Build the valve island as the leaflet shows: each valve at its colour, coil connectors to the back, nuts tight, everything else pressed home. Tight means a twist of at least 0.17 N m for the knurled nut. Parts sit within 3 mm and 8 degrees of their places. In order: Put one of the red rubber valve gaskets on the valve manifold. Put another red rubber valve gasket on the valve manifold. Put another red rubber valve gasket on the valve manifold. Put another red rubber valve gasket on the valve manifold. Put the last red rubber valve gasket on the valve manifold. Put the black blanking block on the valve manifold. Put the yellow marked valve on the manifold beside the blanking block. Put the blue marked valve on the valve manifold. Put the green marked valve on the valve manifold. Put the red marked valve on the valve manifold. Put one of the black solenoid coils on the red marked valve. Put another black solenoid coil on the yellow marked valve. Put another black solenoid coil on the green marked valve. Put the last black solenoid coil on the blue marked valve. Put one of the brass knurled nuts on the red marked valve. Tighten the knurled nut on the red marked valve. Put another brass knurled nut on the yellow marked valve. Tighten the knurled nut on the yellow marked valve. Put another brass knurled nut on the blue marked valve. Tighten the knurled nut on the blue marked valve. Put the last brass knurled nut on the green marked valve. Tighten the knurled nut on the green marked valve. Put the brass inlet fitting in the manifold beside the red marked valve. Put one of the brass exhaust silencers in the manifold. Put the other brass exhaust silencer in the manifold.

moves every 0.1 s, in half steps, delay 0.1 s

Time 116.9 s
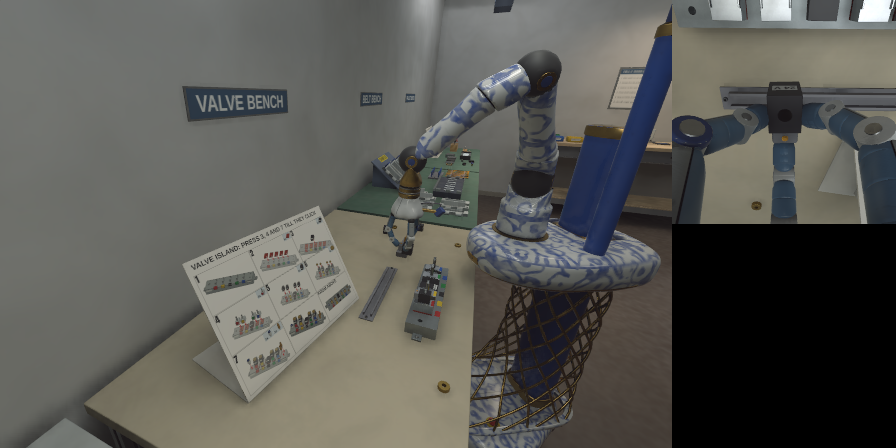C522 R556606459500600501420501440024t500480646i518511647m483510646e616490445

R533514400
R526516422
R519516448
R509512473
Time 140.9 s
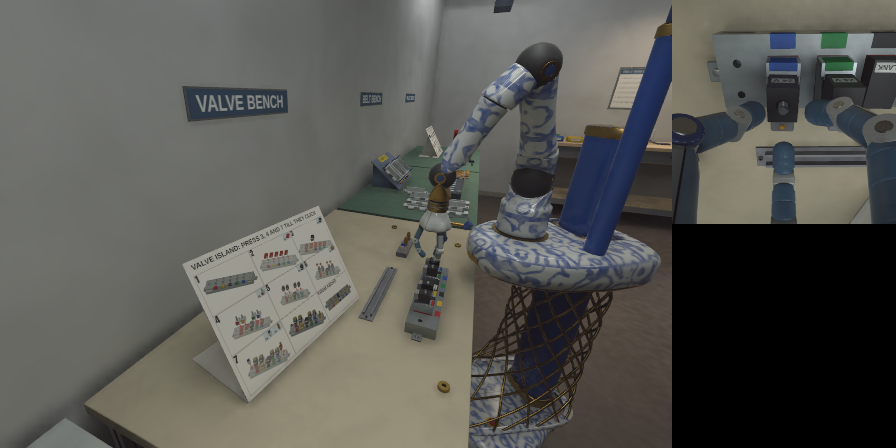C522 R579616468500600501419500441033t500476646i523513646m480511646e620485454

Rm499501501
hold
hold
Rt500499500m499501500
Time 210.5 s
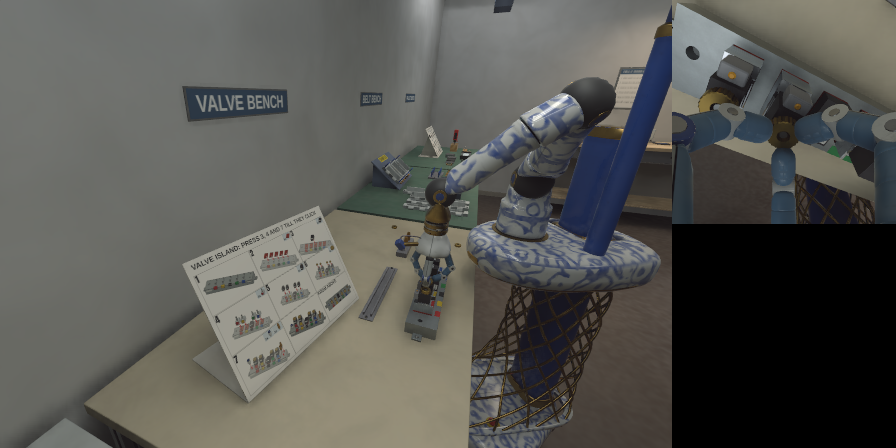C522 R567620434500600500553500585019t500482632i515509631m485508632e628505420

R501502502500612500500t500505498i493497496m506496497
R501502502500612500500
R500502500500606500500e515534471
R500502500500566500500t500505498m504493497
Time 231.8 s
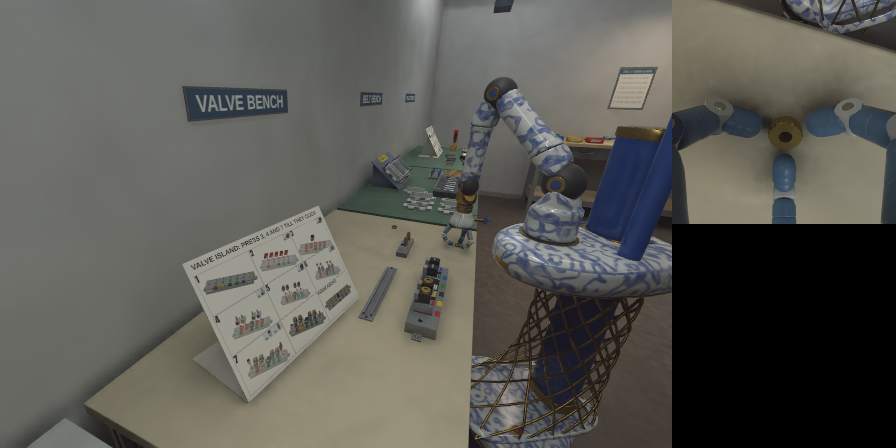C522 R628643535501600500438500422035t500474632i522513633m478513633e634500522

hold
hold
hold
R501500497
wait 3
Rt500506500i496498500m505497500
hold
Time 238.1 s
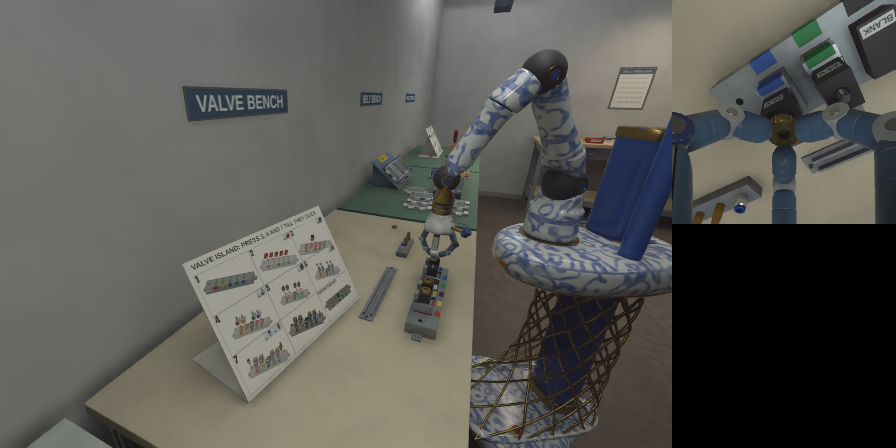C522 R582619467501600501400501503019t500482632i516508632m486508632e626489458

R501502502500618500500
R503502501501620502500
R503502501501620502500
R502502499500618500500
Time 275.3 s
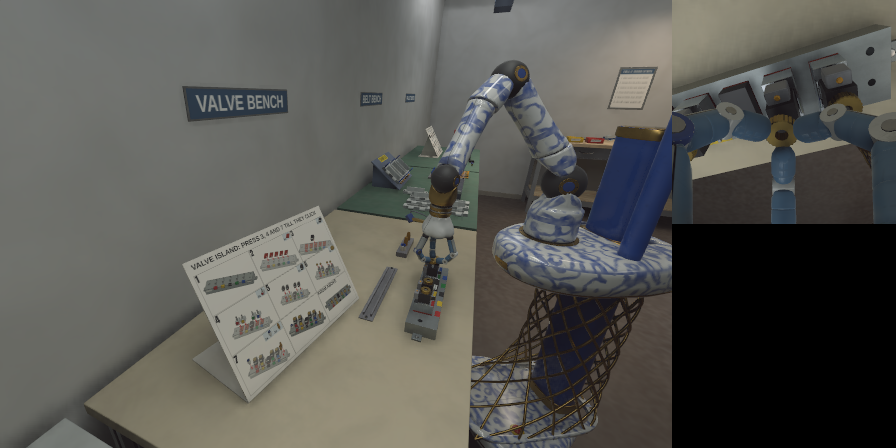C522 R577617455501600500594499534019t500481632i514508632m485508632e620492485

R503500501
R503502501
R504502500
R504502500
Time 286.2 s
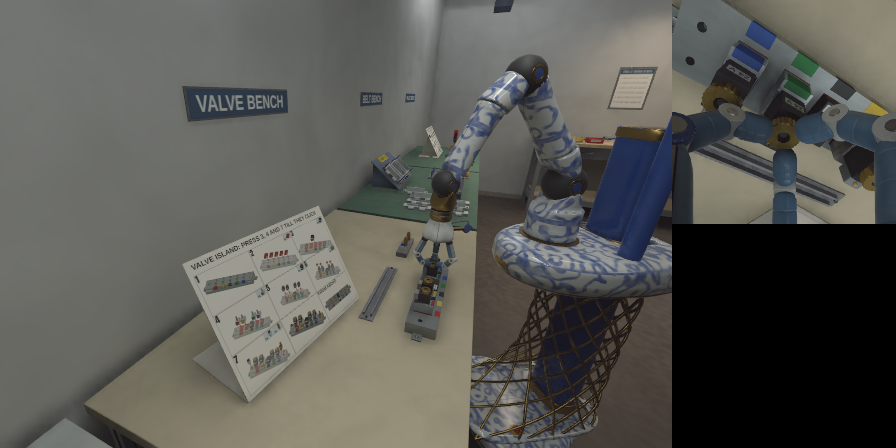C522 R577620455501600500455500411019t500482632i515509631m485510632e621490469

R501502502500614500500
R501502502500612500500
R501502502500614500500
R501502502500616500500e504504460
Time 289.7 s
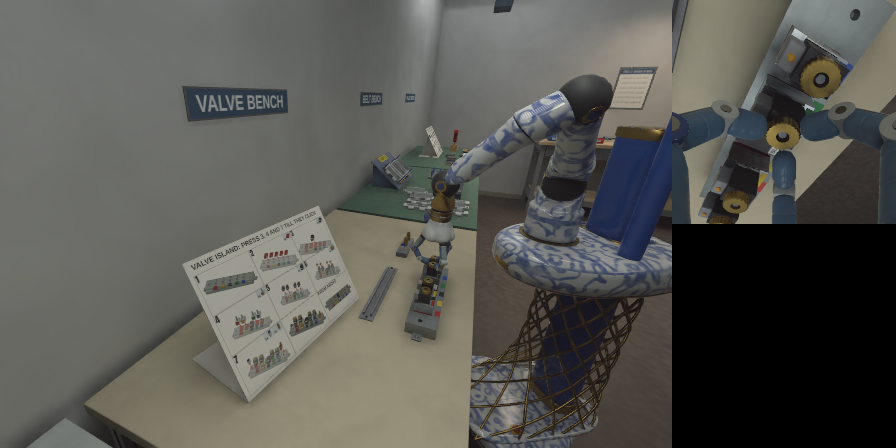C522 R577620456500600501591501459028t500478632i518511632m481511632e629503424

R501500502500428500500m499500500
R500500500500398500500
R500498500500386500500
R500498500500384500500
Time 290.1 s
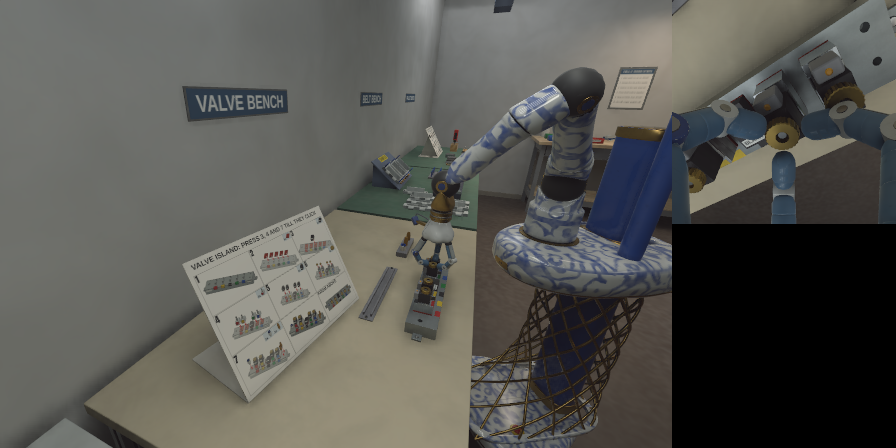C522 R577620456500600501598500518029t500478632i519511632m480511632e628500429

R500500500500382500500
R500500500500382500500
R500498500500382500500
R500498500500384500500
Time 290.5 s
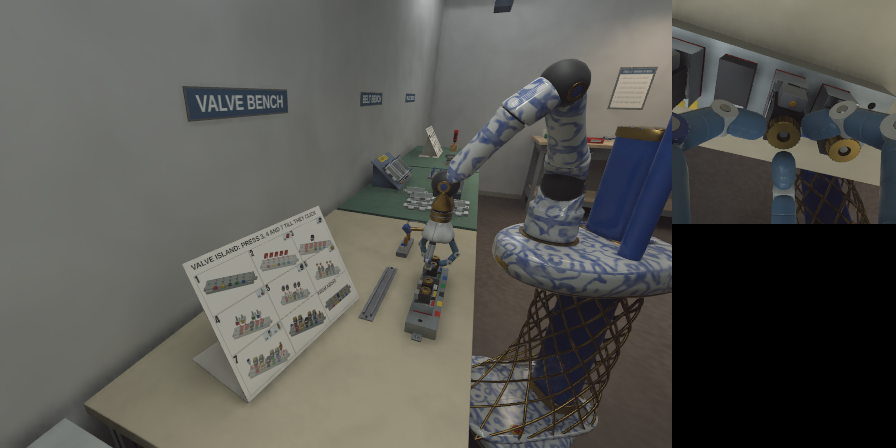C522 R577620456500600501549499587029t500478632i519511632m480511632e627495438

R500500500500384500500
R499500503500384500500
R500498500500384500500
R500500500500384500500
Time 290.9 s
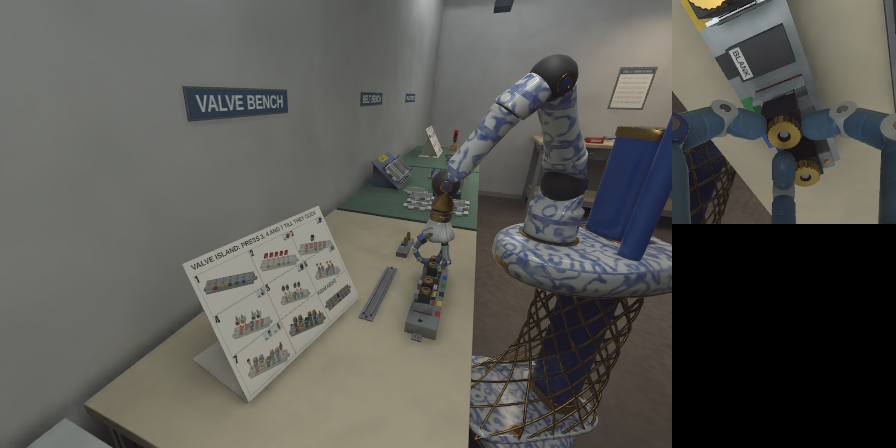C522 R577620456500600501465499594029t500478632i519511632m480511632e625492447

R500500500501384497500
R501500502501384497500
R500500500500382500500
R500498500498384501500
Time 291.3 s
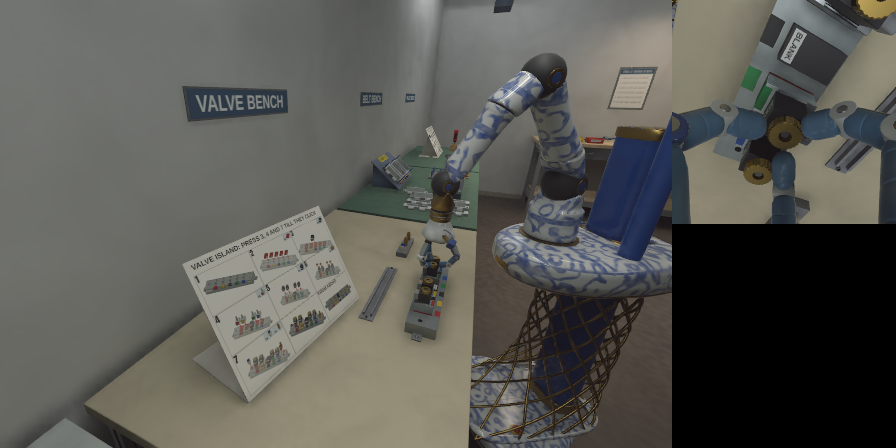C522 R577620456501600501406500533029t500478632i519511632m480511632e624491454

R500498500500384500500
R500500500500384500500
R500500500499382498500
R500500500502382499500
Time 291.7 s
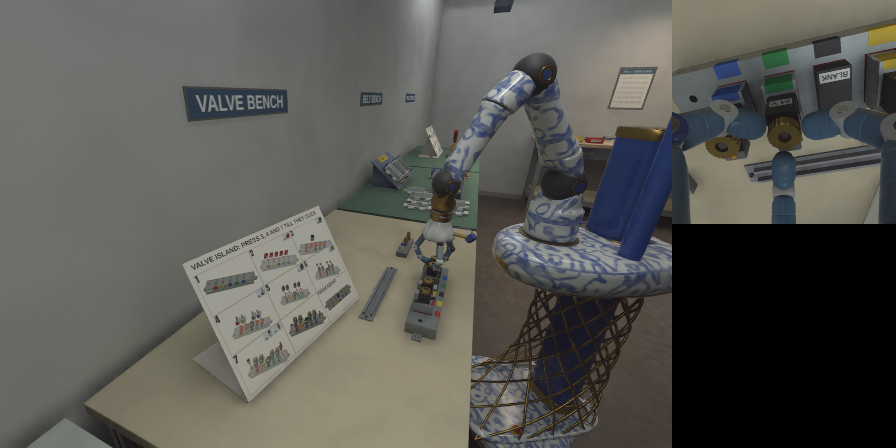C522 R577620456500600500414500449029t500478632i519511632m480511632e623490462

R500500500502384499500
R500500500500384500500
R501500502499382498500
R501500502500382500500
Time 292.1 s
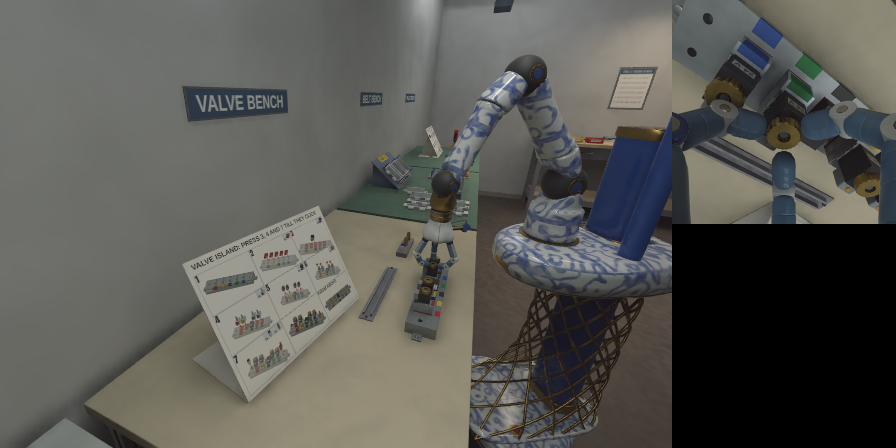C522 R577620456500600500485500401029t500478632i519511632m480511632e621490469

R500500500500384500500
R500500500500384500500
R500500500500384500500
R500500500500392500500e495506526
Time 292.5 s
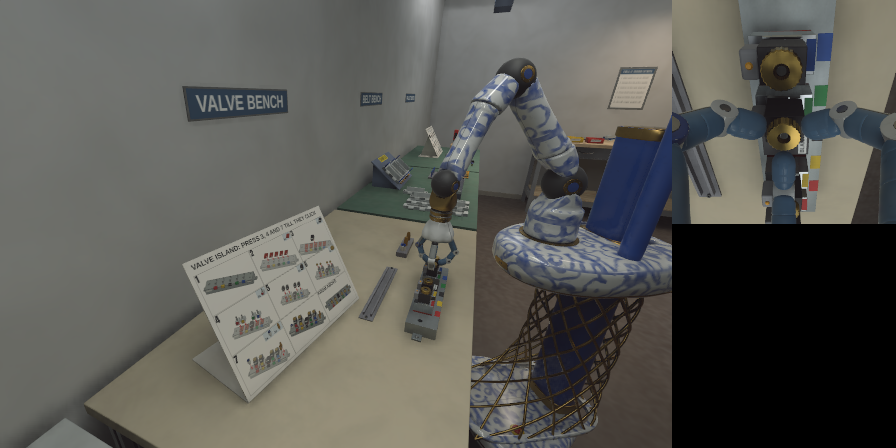C522 R577620455501600500566500425029t500478632i519511632m480511632e619491477

R500500500500432500500
R500500500500476500500
R500500500500496500500
hold
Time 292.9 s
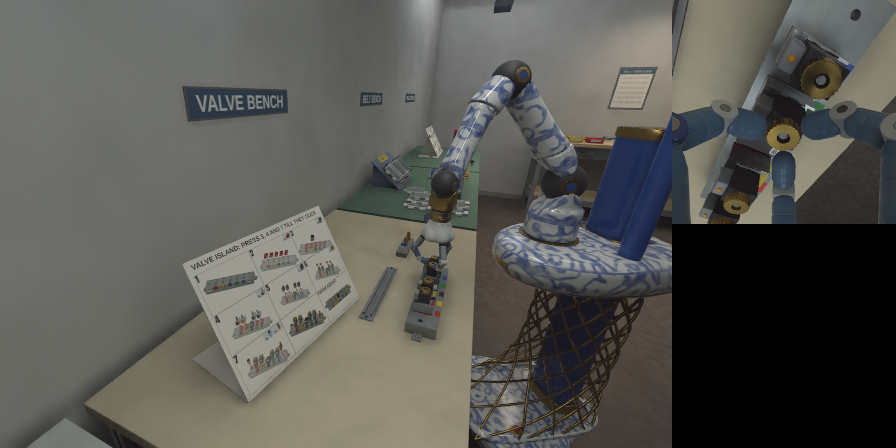C522 R577621455501600500591499458029t500478632i519511632m480511632e619492480

Rt500503500i498499500m502499500
Rt500505500i496498500m504498500
hold
Rt500500499i499499499m501499499
Rt500502499i497498498m504498498
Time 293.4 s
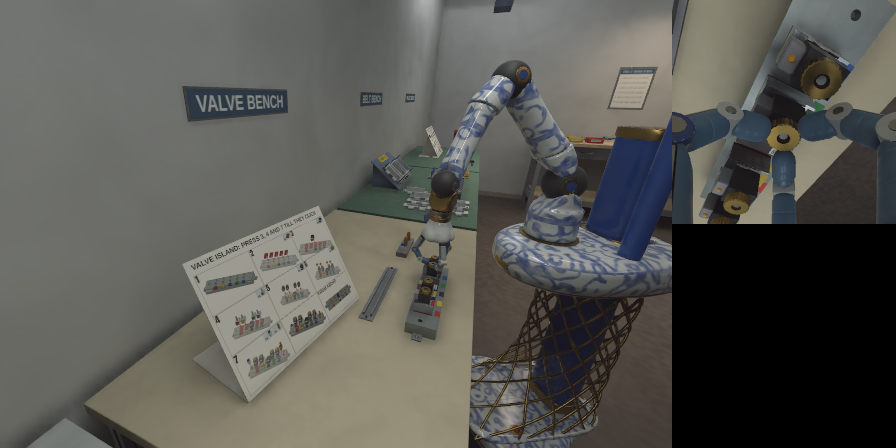C522 R577621455501600500591499458022t500482632i516510632m483510632e619492480

Ri497498498
R500500500500508500500
R500500500500548500500t500501500m502499499
R500500500500590500500t500501499m502498498
R500500500500612500500
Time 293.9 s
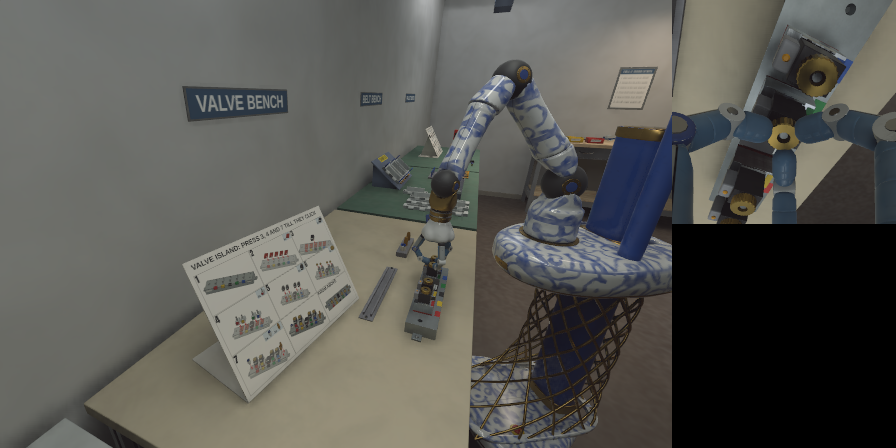C522 R577621455501600500584499445020t500482632i515508631m484509632e619492479

R500500500500616500500
R500500500500616500500
R500500500500616500500m502498499
R500500500500614500500
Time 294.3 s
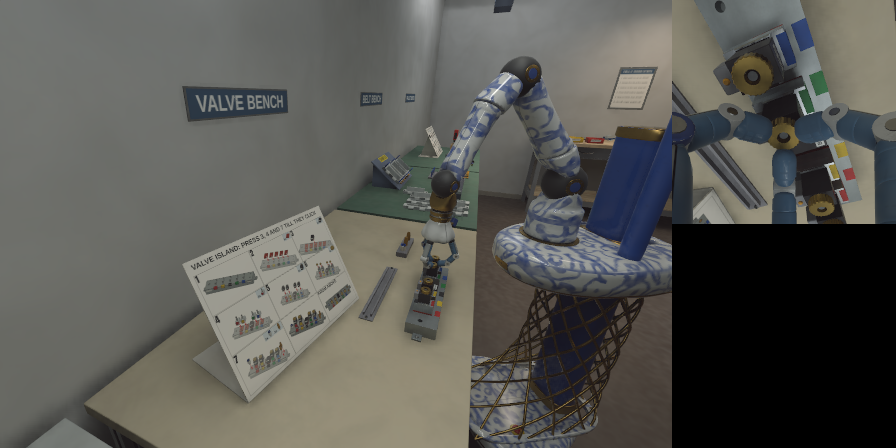C522 R577621455501600500514500401020t500482631i515508631m484509631e620490472

R500500500500616500500
R501500502500616500500
R501500502500616500500
R501500502500616500500
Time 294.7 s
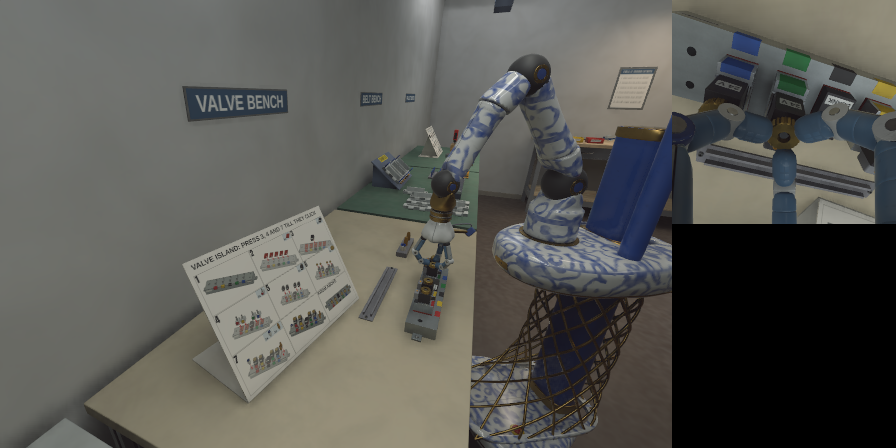C522 R577620455501600500434501425020t500482631i515508631m484509631e622490465

R501502502500616500500i497499498m503498498
R501502502500614500500t500502499i496498498
R501500502500616500500i495498497m504497497
R501500502500616500500t500503499i494498497
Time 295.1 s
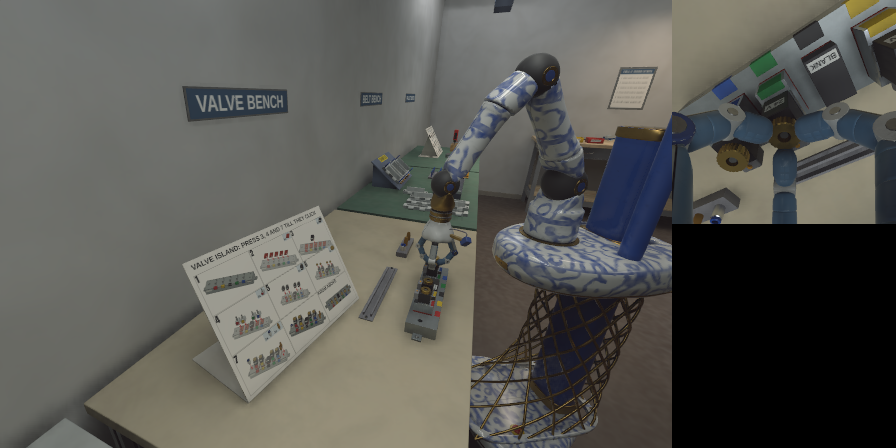C522 R577620456501600500400501501020t500482631i516508631m485510631e623490459

R500500500500616500500m504496497e508506459
R500500500500614500500
R501500502501614502500
R501502502501616502500m505497497
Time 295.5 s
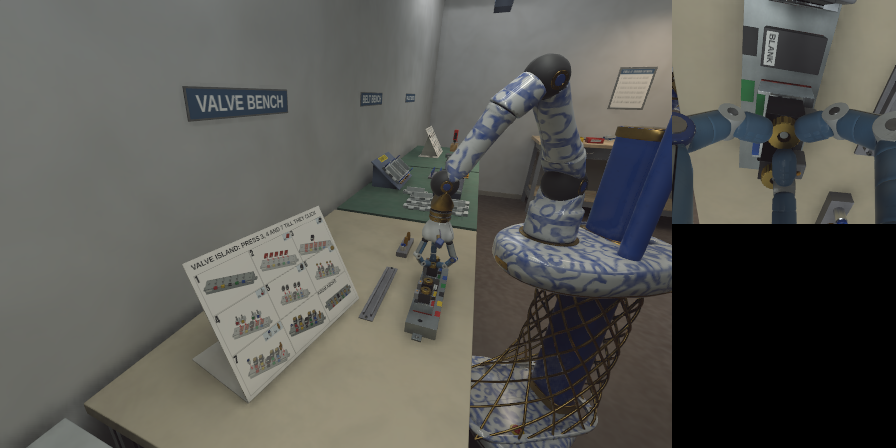C522 R577620456501600500437500577019t500482631i516508631m485509631e624492451

R503502501500616500500
R503502501500614500500
R503502501500614500500
R503502501500616500500
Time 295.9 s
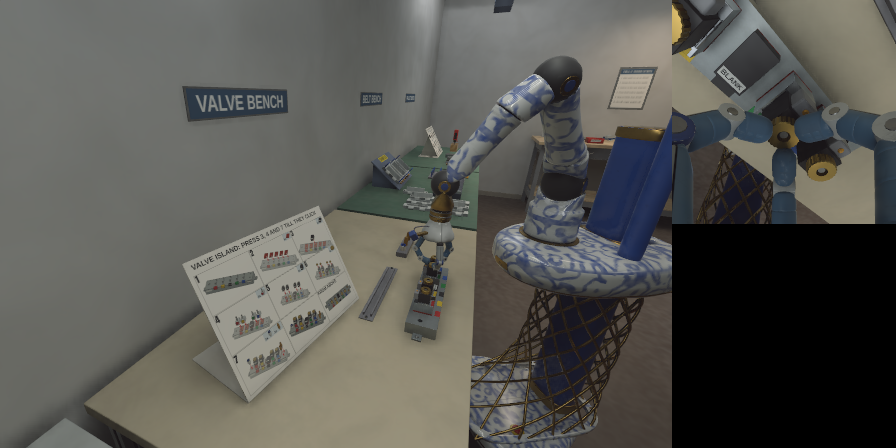C522 R577620456500600500518500598019t500482631i516508631m485509631e626493443

R503500501500616500500
R503502501502614499500
R503502501501614497500
R500502500499616498500
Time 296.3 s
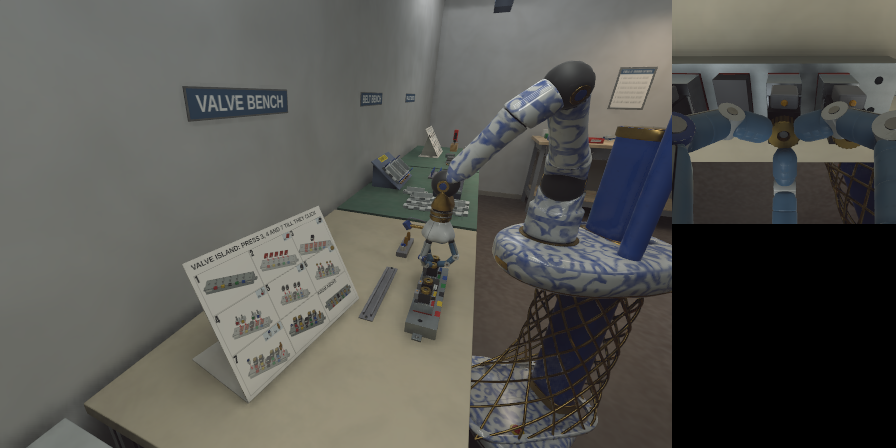C522 R577620456500600501586500551020t500482632i516507632m485510631e627497434

R500502500500608500500e507528455
R500502500500568500500t500504498m502494498
R500502500500526500500
hold
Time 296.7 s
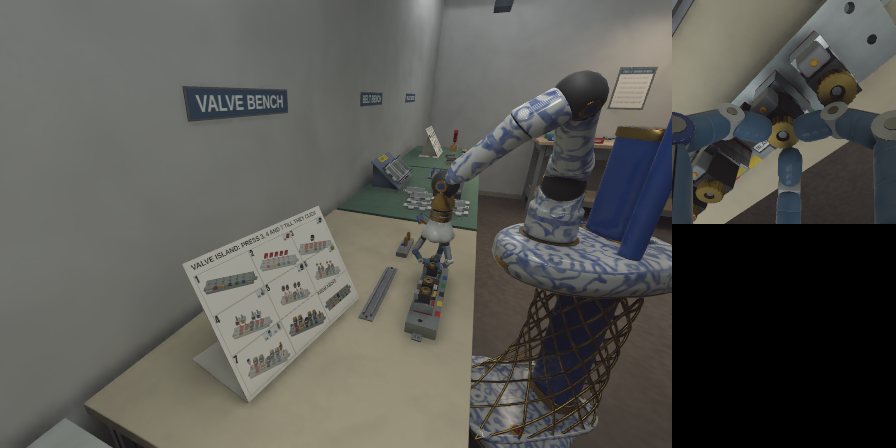C522 R577620456500600501598500482020t500482632i516507631m487512631e629502427

hold
Rt500503498i495500498m502496498
Rt500501499i498500499m501499499
R500500500t500499500i501500500m500501500
Rt500498500i501501500m499501500
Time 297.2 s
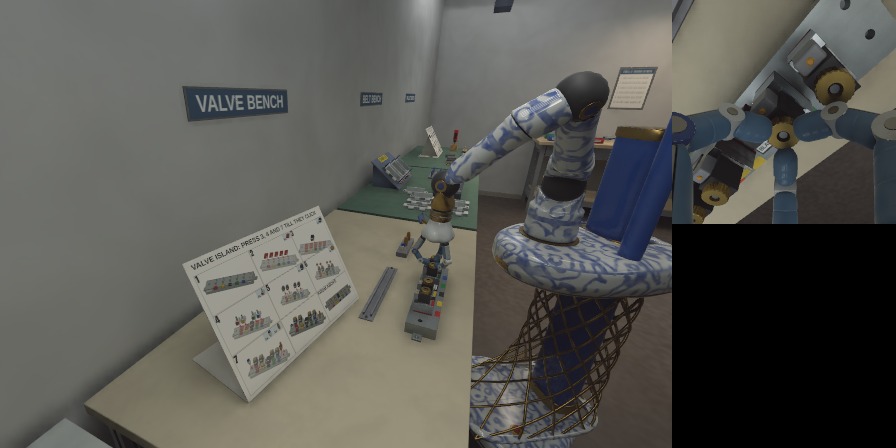C522 R577620456500600500598500479019t500482632i516507631m485510631e629502426

Rt500497500i502501500m498501500
Rt500496500i503502500m497501500
Rt500497501i503503501m497501501
Ri502503501m497501501
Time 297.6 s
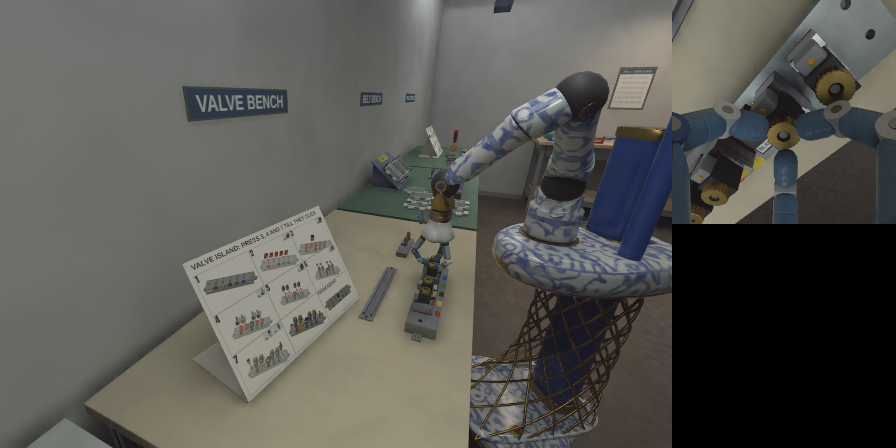C522 R577620456500600500598500480025t500478632i518508631m483511631e629502426

R500500500500496500500
R500498500500482500500
R500498500500462500500
R503500501500432500500
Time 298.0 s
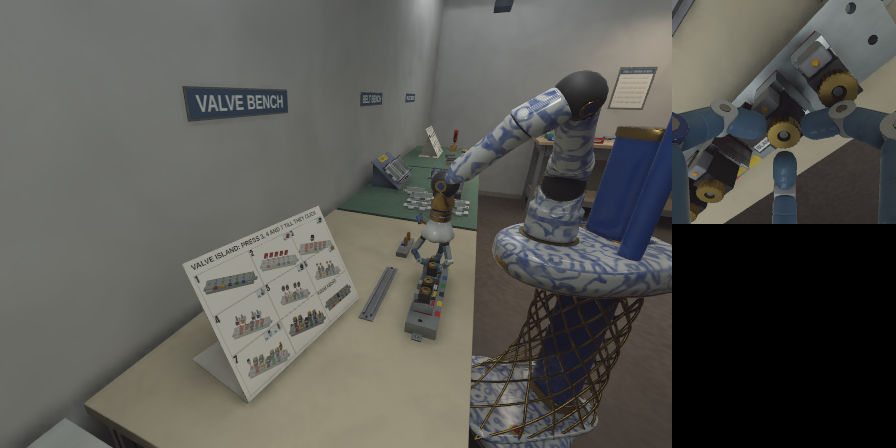C522 R577620456500600500599500489029t500477633i519511632m481512632e629501427

R501500502500404500500
R500498500500390500500
R500498500500390500500
R500500500500390500500
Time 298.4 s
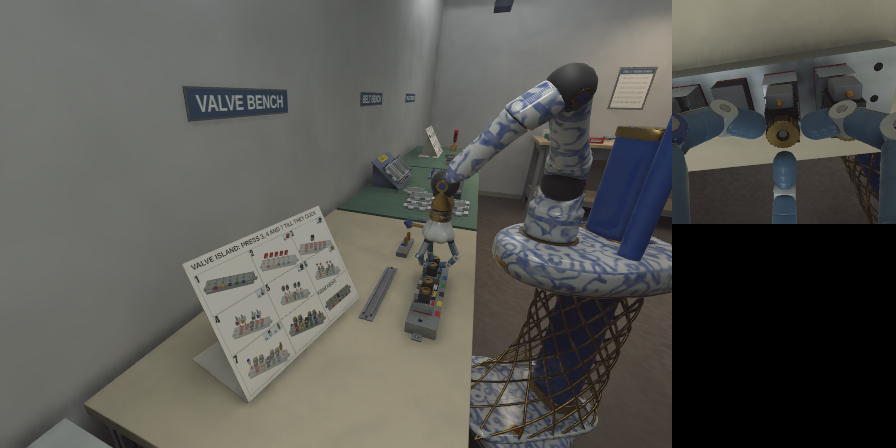C522 R577620456500600501582500557029t500477633i519511632m481512632e627497434

R500500500500390500500
R500500500500390500500
R500502500500398500500
R500500500500436500500
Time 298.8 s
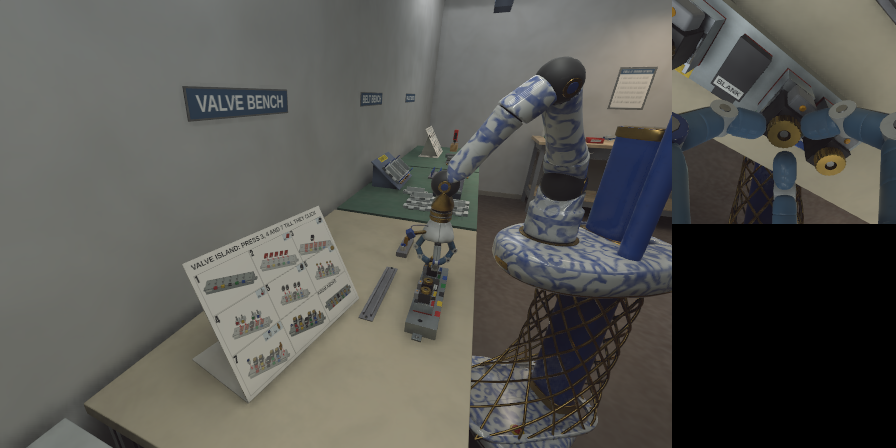C522 R577620456500600501515499599029t500477633i519511632m481512632e626494442

R498500501500478500500
R500500500
hold
Rt500504500i498499500m502498500
R500498500500500500500t500506500i496498500m504497500
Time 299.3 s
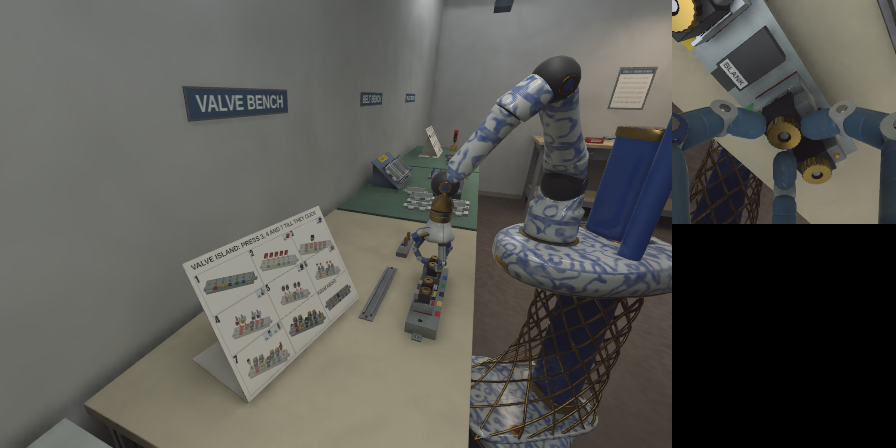C522 R577621456500600501496499600029t500477633i519511632m481512632e625493445

Rt500506500
R500500500t500504500i496498500m504497500
Rt500499499i498499500m504498500
Rt500503497i495497497m504497497
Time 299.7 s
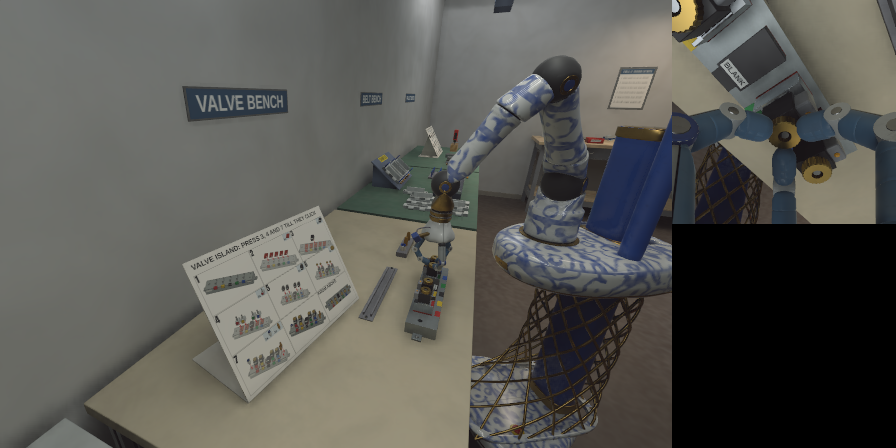C522 R577620456500600501496499600020t500482633i516509633m485509633e625493445

R501502502500502500500
R501502502500514500500
R503504501500530500500t500503499i496498498m503498498
R503506501500542500500
R503508501500550500500i494500498
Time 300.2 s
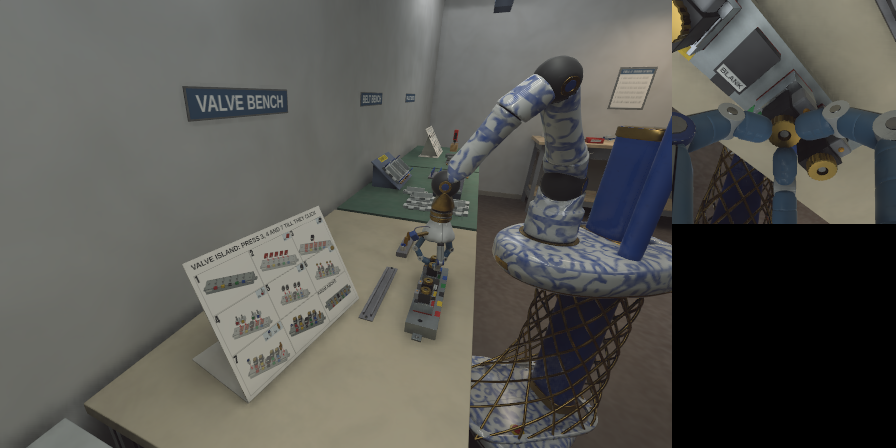C522 R577620456500600501510499599020t500482632i517507632m486509631e626493444

R503508501500554500500
R504508500500554500500
R504508500500548500500
R503506501499538498500
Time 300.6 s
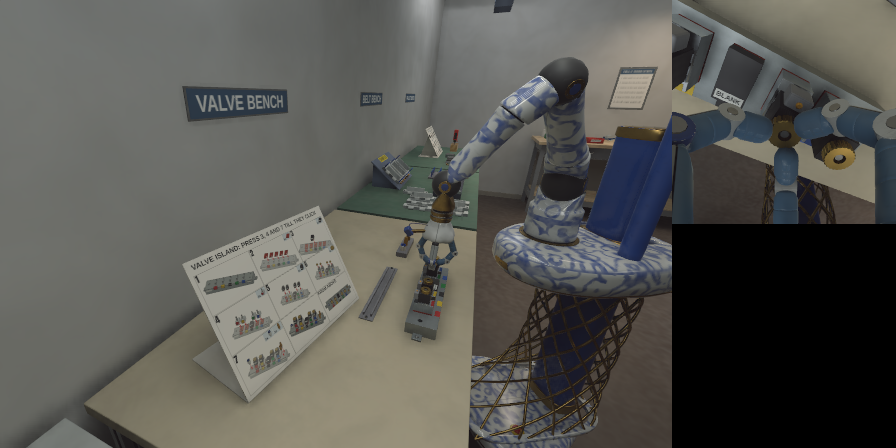C522 R577620456499600501547500588020t500482632i518506632m487510631e626494440

R503506501499522498500i491502497m502495499
hold
Rt500504498i489502496m503493497
R504506500502502499500
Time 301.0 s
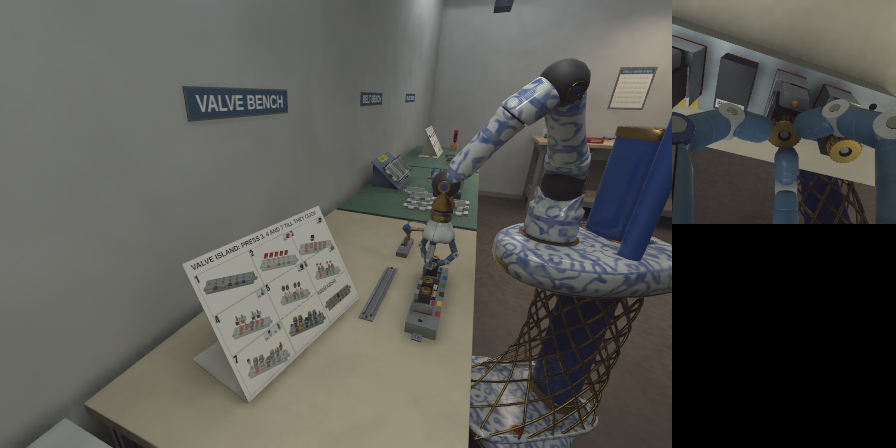C522 R577620456500600500558500582020t500482632i517507632m487510631e627495439

hold
hold
R503506501499520498500
R502506499499536498500
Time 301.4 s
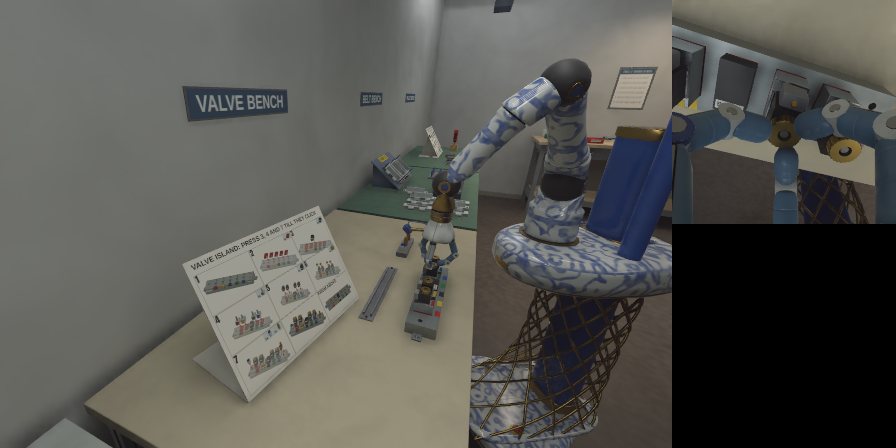C522 R577620456500600501559500581020t500482632i517507632m487510631e627495438

R502506499500528500500t500505498i489501495m502492497
R504506499500512500500
Rt500502500i492503498m500494499
hold
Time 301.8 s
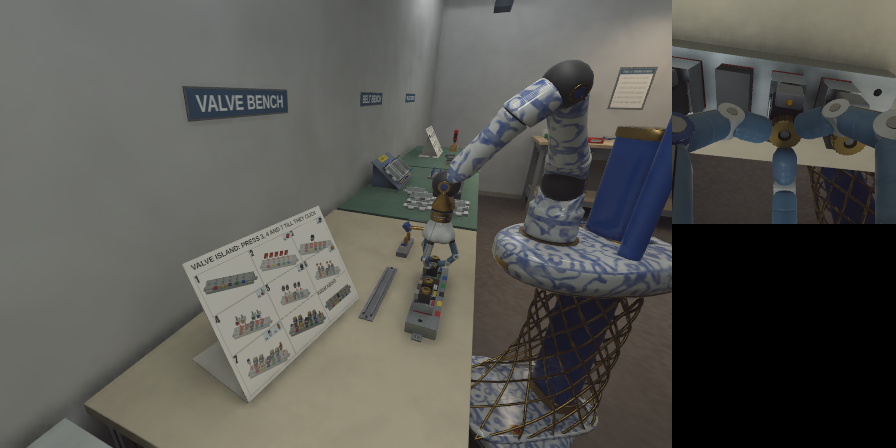C522 R577620456499600501571500570020t500482631i518507632m485508631e627496437

Ri495500498m501497499
Rt500501500i498500500m501500500
Rt500499500i501500500m500501500
Rt500498500i501501500m499502500
R503506501t500497500i502501500m498502500
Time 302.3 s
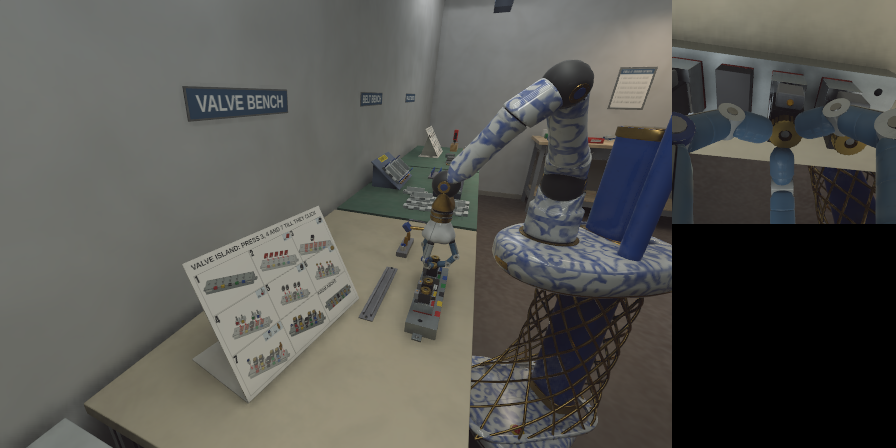C522 R577620456499600501571500570020t500482631i518507631m485507631e627496437

Rt500497501i502502501m497502500
Rt500497500i502502501
Rt500498500i502502501m498501500
Ri501501500m498501500
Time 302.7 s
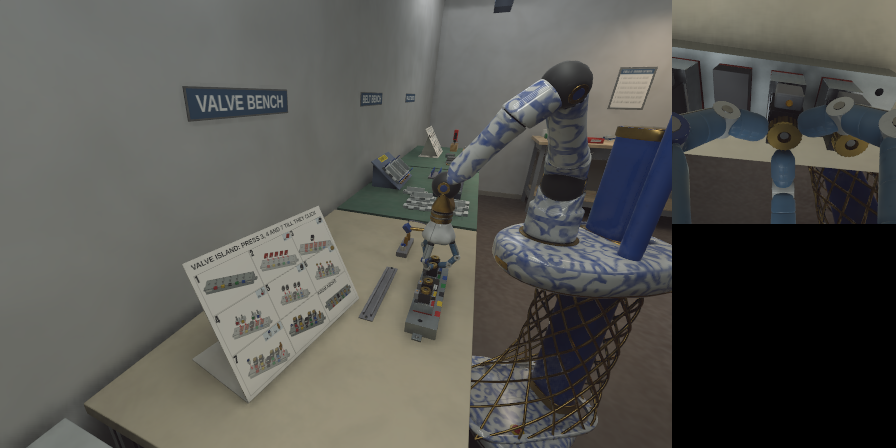C522 R577621456500600501571500570026t500479632i520508632m483509631e627496437

Rt500499501i500502501m498502501
hold
Ri499502501
R500498500
R500494500i499501500
R500490500
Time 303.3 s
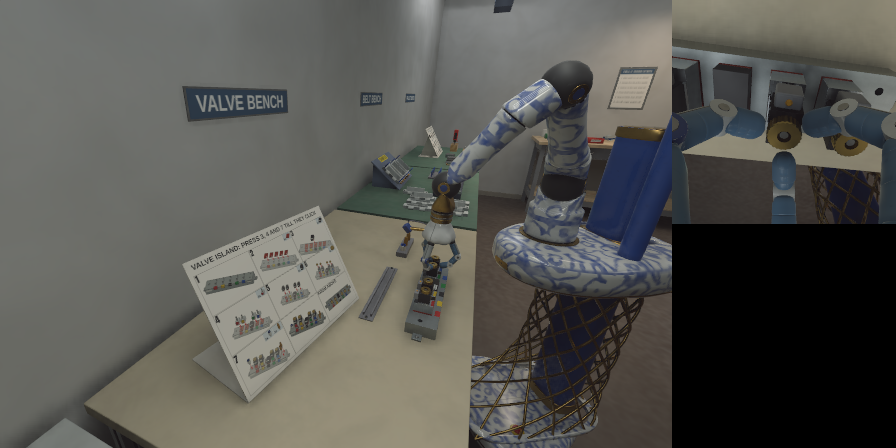C522 R578621456500600501571500570030t500477632i521511633m480511632e627496437

R500482500
R500474500
R500468500
R501464502
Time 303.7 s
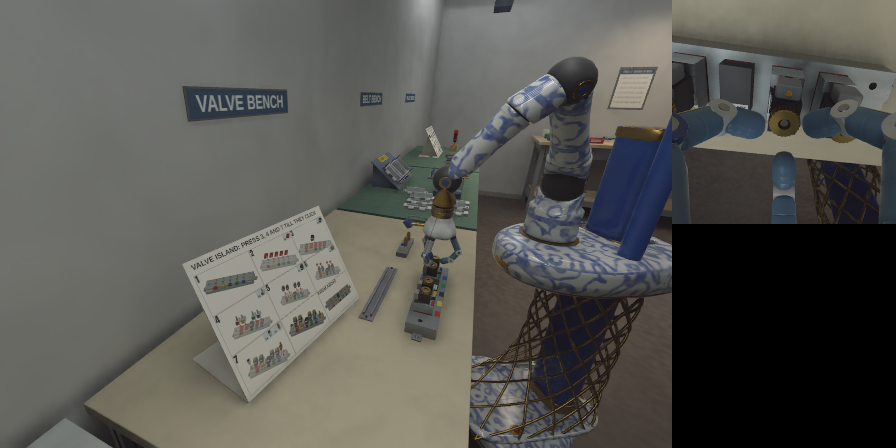C522 R578617456500600501571500570030t500477632i520511633m480511632e629494437

R500476500
hold
R500500500
hold
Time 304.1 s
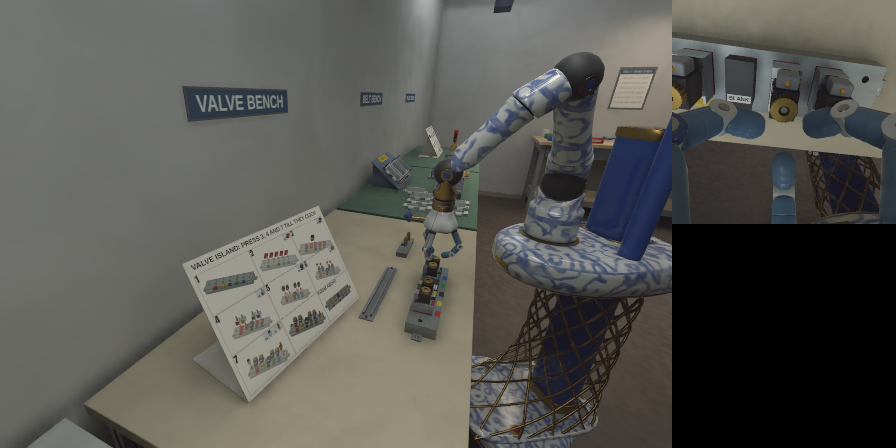C522 R578613456500600501571500570030t500477632i520511633m480511632e632492438

Rt500499501m499501501
Rt500493506i506504506m493504507
Rt500475514i522513514m478513515
Rt500459515i536521515m464521515
Rt500451508i543525508m457524508
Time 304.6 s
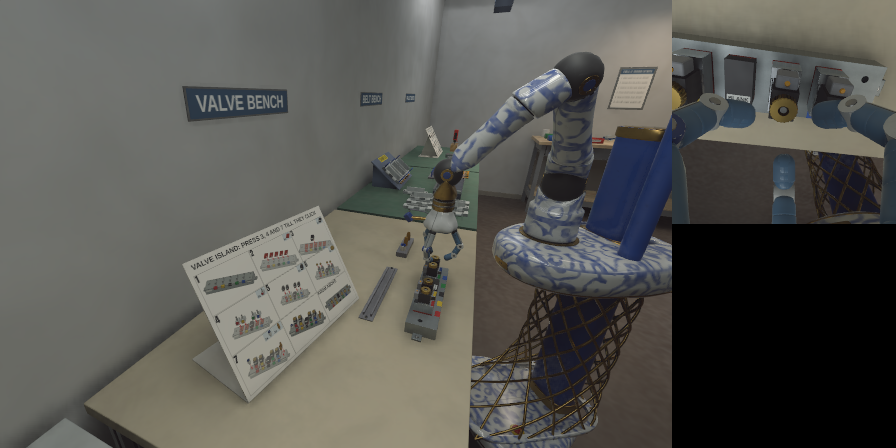C522 R578613456500600501571500570059t500462643i532519643m468519643e632492438

Rm468518501
Rt500481497i518510497m482510497
Rt500493498i507504498
hold
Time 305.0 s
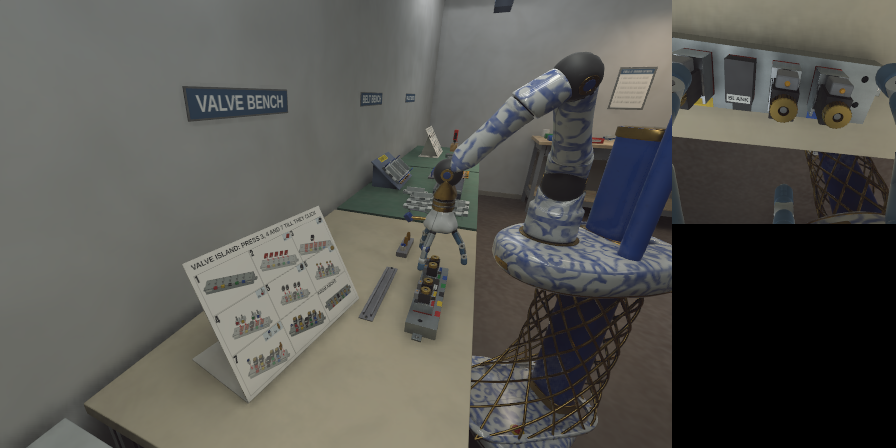C522 R578613456500600501571500570142t500420647i569540647m430540647e632492438

hold
R498496507500498500500t500506500i497498500m502499500
R499492513500494500500t500514500i492495500m507496500
R497490520500488500500i490494500m511494500
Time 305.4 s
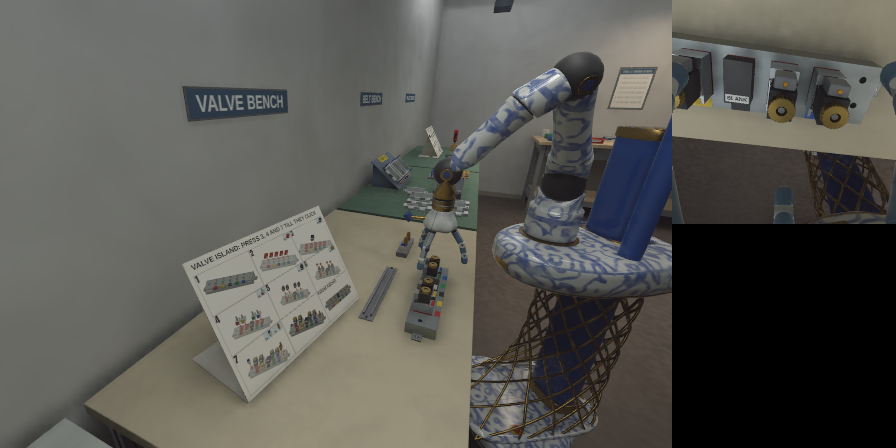C522 R577612457500600501571500571142t500421647i569540647m431540647e632492438

R495492526500482500500t500510500i490495500m510494500
R495494532500476500500t500506500i490495500m510495500
R495496538500472500500t500504500i490494500m510494500
R494496541500466500500t500504500i490494500m510494500
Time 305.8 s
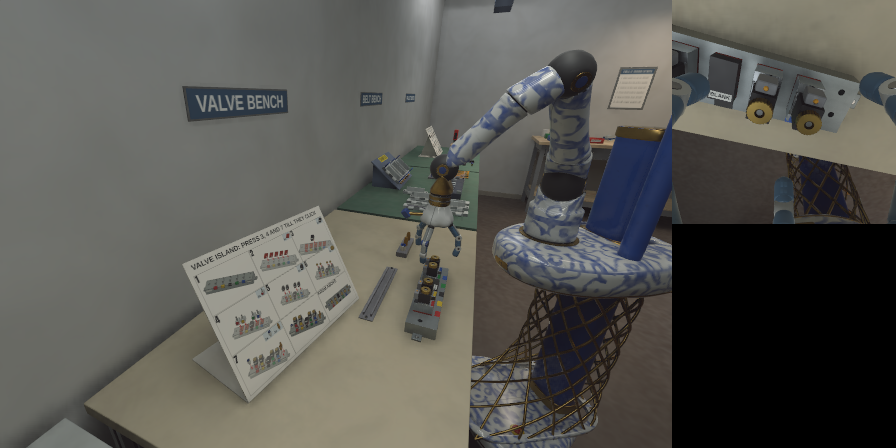C522 R577611462500600500559500581115t500435647i557533647m443533647e631491442

R493496543502460499500t500505500i490494500m510494500
R492496541502458499500t500507500i490494500m510494500
R494496541500458500500t500508500i490494500m510494500
R495498538500456500500t500508500i490494500m510494500
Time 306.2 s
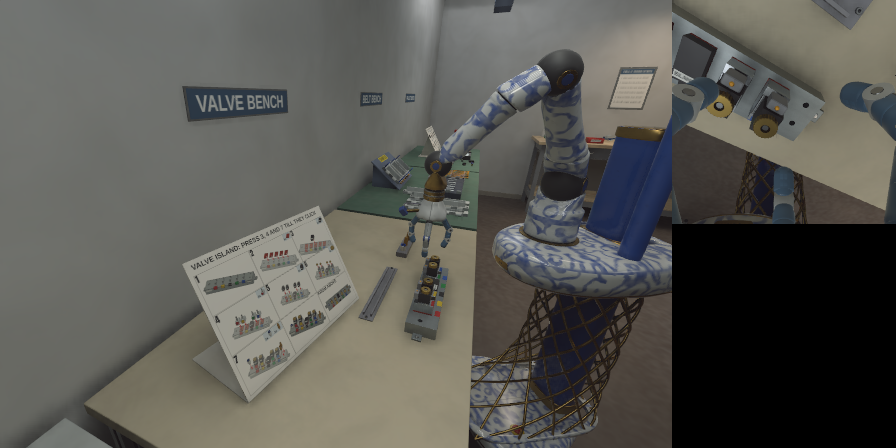C522 R575610471500600501533499594092t500441647i545526647m455526647e628490449

R496498536500456500500t500508500i490494500m510494500
R495498534500458500500t500508500i490494500m511494500
R495498534500458500500t500508500i489494500m511494500
R494500534500458500500t500511500i489494500m511494500
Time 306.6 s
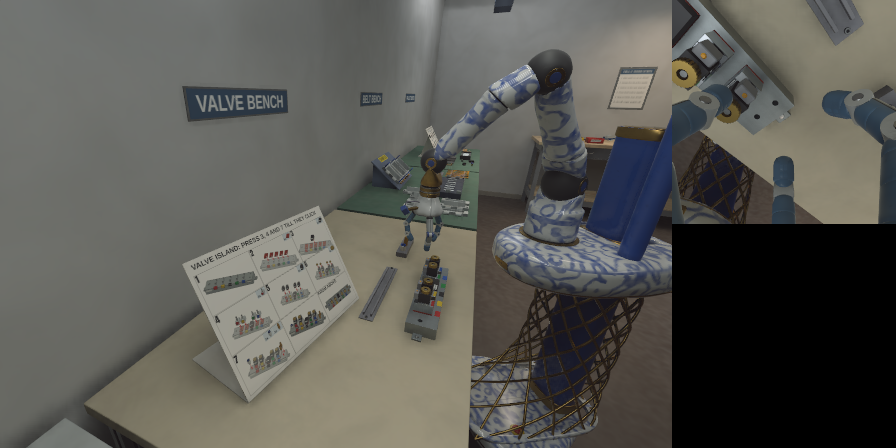C522 R574610479500600500501500600068t500451647i533519647m467519647e626489455

R495500532500458500500t500512500i489494500m511494500
R497502531500456500500t500512500i495497500m505497500
R495502532500456500500t500513500i495497500m505497500
R495504532500458500500t500513500
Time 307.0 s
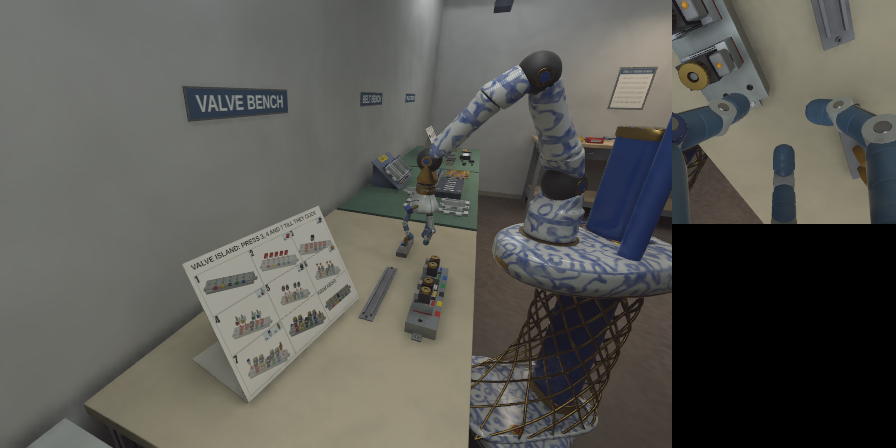C522 R573610486501600500469500595043t500465647i523513647m477513647e624489461

R494504530500458500500t500504498i492496497m508496497
R497506531500458500500t500514494i479488489m520488489
R497508531500458500500t500501500i499499500m501500500
R494508530500456500500t500510498i493495497m507496497
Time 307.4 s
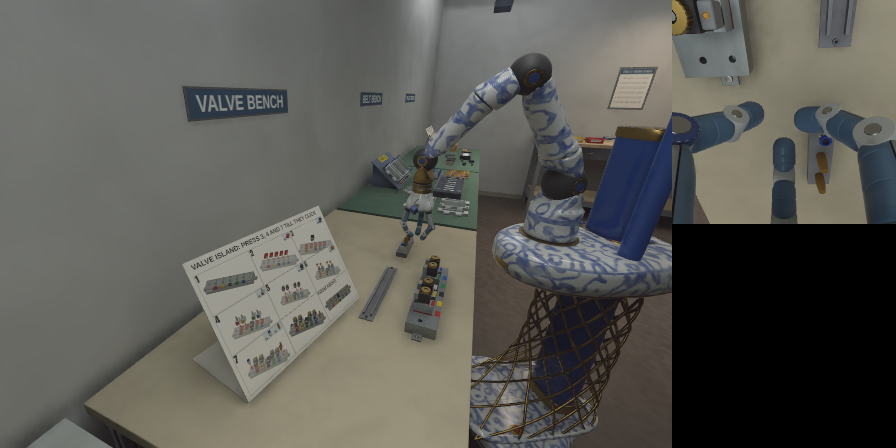C522 R572611492501600500441501580015t500478644i510506642m489506642e622489466

R494510530501456502500t500497503i511506505m489507505
R495512532501458502500
R497514531500458500500
R497514531500458500500
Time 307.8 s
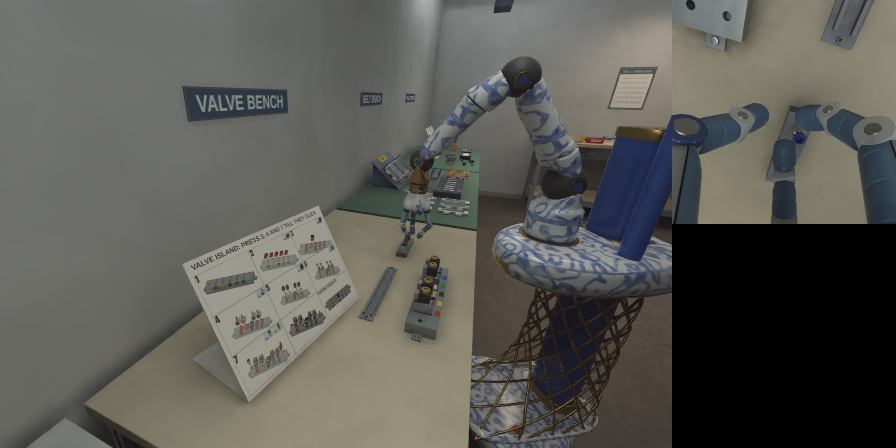C522 R571614499500600500418500557026t500478646i518510646m482511646e620491472

R495516532500458500500
R495518532500458500500
R495522532500456500500
R495524534500458500500e482516526
